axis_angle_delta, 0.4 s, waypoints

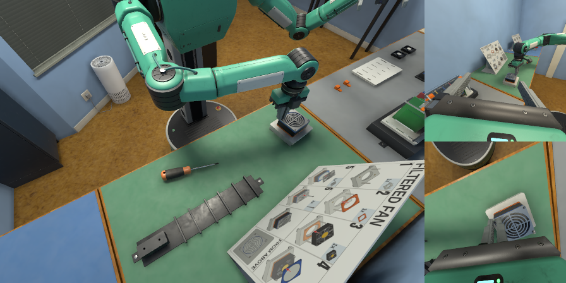R 599 49 81, 0 0 -100, 23 97 0, 7. L 542 466 324, 52 -83 -18, -85 -48 -23, 110. Base. Camera 884 -405 630, -49 27 -83, 53 85 -4

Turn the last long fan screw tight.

right position: 0.0 0.0 -0.1; rotation: 0.01 0.00 -1.00 56.9; gripper: 0.0
left position: 0.0 0.0 0.0; rotation: 0.70 -0.71 0.02 0.1
base: 0.0 0.0 0.0
